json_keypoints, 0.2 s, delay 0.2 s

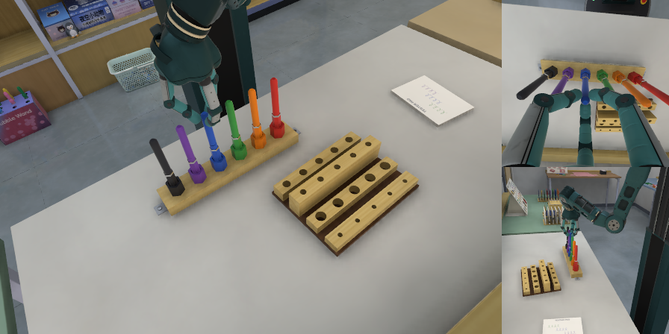R 319 -250 171, 0 0 -100, 48 87 0, 14, tips 0 -15 152, 13 8 152, -13 8 152. Camera 746 -411 546, -56 31 -77, 59 80 -11
{"arm": {"points": [318.3, -250.6, 290.6, 310.6, -265.0, 170.5, 326.9, -235.4, 170.7], "thumb": [0.0, -15.3, 151.9], "index": [13.2, 7.6, 151.7], "middle": [-13.2, 7.6, 151.9]}}

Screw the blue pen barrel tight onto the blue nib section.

{"arm": {"points": [318.0, -250.0, 290.1, 324.5, -268.9, 170.1, 311.4, -231.4, 170.1], "thumb": [0.0, -18.0, 151.9], "index": [15.8, 8.9, 151.7], "middle": [-15.8, 8.9, 151.8]}}
